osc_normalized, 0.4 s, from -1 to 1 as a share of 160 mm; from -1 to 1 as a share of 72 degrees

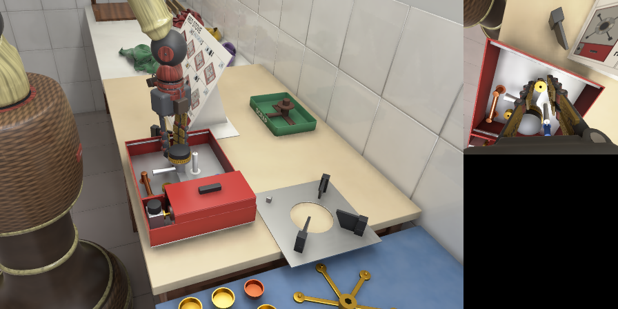R 471 -92 52, 0 0 -100, 79 61 0, 30. Base. Camera 473 -925 632, 15 80 -58, 99 -15 5

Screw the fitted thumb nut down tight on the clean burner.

[0.000, 0.000, 0.000, 0.001, 0.001, 0.708, 0.54, 0.000, 0.000, 0.000]
